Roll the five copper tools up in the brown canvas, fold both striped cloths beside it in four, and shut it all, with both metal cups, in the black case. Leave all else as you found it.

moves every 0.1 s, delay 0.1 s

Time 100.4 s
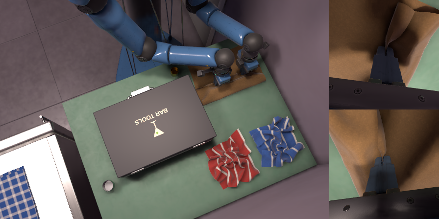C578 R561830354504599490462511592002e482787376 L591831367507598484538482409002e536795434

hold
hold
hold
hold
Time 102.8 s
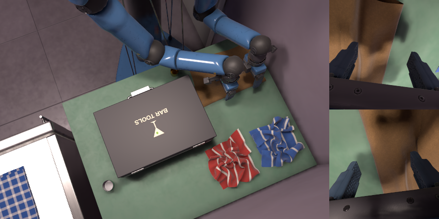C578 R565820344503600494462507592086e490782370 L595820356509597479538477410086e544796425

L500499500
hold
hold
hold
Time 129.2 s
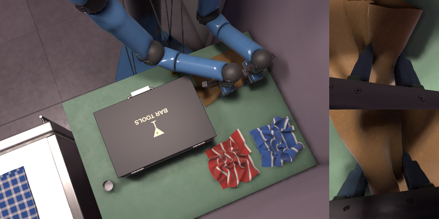C578 R563832348498600505462495592060e489783370 L594832360499600502538502408038e548795420

hold
hold
R502498494495500498500 L502497495496500498500
R504495488491500496500 L504494489492500497500
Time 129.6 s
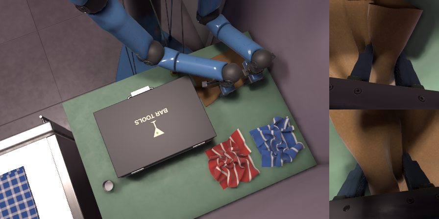C578 R564832347499600502461497592060e489783370 L594832359501600499538499408038e547795421

R505495487490500496500 L505494488492500497500
R506495487491500496500 L506495487492500496500
R506496486491500496505 L506496487491500496506
R506497486491500497500 L505497486491500497500
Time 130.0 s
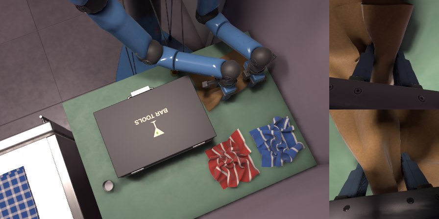C578 R566830341505599488462513591057e488784371 L597830354506599487538485409035e547796422

R506497486491500497505 L505497486492500497500
R506496487492500496500 L505496487492500496500
R505496487491500496500 L505496487491501496506
R505498487490500496505 L505497487491501496500
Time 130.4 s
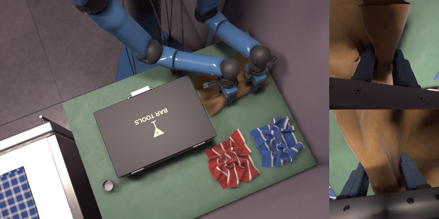C578 R569828335510597476463526589053e487784372 L599828347511596474537471411030e546796423

R506499486490500495500 L505497487491500496506
R506499486490500495505 L505496487491500496500
R506498486490500496500 L505496487491501496506
R505498486490500496505 L505496487491501496500
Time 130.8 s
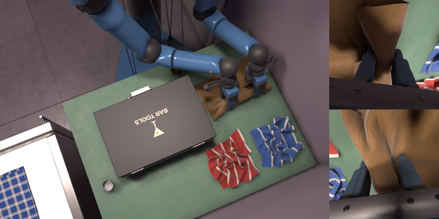C578 R571827329516591462465541584047e486785373 L601827342517590460534457417029e544796425

R505498486490500496500 L505496487491500496500
R505499487490500496496 L505495487490500496506
R505498489491500496500 L505496489491501496500
R503499494495500497496 L503498494495501497506
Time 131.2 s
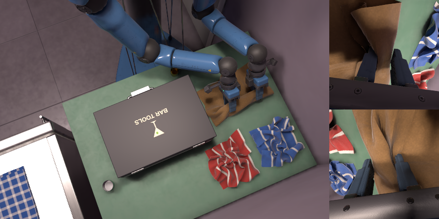C578 R573826324521584449468555577039e484786374 L604826336522583448531444424027e542795427

hold
R500500499500500500496
R500500499500500500500
R500500500500500500496 L500500500
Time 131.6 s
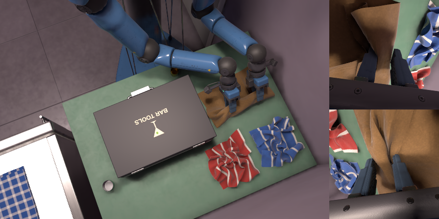C578 R574826323521583448468556577031e484786374 L604825336522582447531442424027e542795428

hold
R500500500500500500496
hold
R500500500500500500496
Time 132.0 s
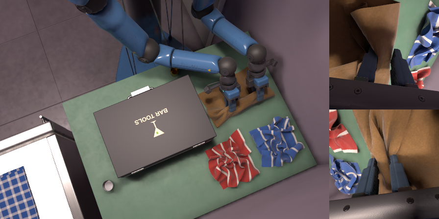C578 R574826323521583449468556577023e484786374 L604826336522582447531442424027e542795428

hold
R500499500500500500496
hold
R500500500500500499496
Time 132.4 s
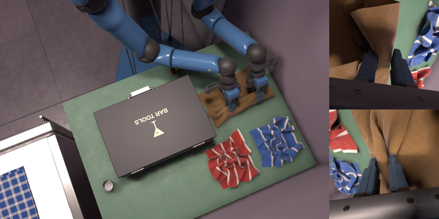C578 R573826323521583449468555577020e484786374 L604826335522582447531442424026e542795428

hold
hold
hold
hold
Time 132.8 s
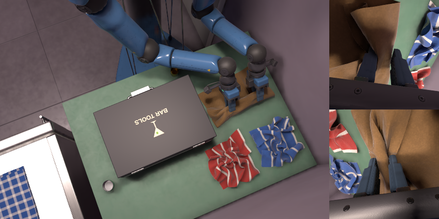C578 R573826323522583449468556577020e484786374 L604826336522582447531442424026e542795428

R501498497497500499500 L501498498498500499500
R502496494494500498500 L502497496495500498500
R502496494493500497500 L502497495494500498500
R502497494493500497505 L502497495495500498506
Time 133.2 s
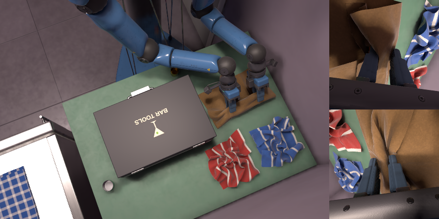C578 R574825321524579443470562573019e483786375 L605825334524578442530437428023e541795429

R502497495494500498500 L502497495495500498506
R501498497 L501498496
R500499499499500499500
L500499500500500500496
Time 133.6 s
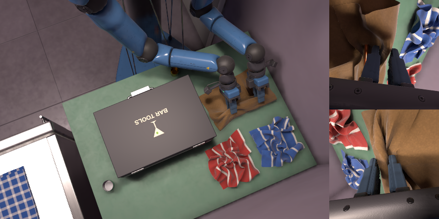C578 R575824320526575439471566569015e483787375 L605824332525575439529434431019e541795429

R499501500500500500496
R500500500 L500500500500500500496
R500501500500500500497
L500500500500500500497
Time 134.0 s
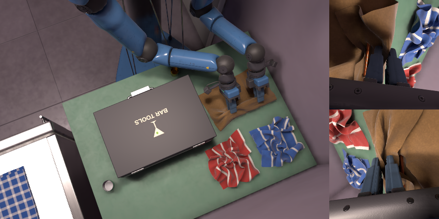C578 R575823320526574438472567569008e482787375 L605824332525575439529434431011e541795429

R500501500500500500497
R500499500 L500500500500500500497
R500499500500500500497
hold
